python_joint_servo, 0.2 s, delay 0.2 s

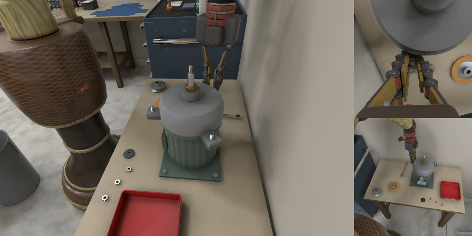R joints -11 34 28 71 -6 47 95, 694 112 900, 0 -8 -100, -98 -19 2, 12. Torso joints 254. Camera 881 -316 1191, -45 60 -66, 83 55 -6
arm.servo_j([-0.199, 0.602, 0.494, 1.236, -0.109, 0.828, 1.654])
arm.gripper.move(0.012)
torso.move(0.254)

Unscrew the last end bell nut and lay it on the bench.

arm.servo_j([-0.202, 0.607, 0.491, 1.231, -0.122, 0.831, 1.600])
arm.gripper.move(0.009)
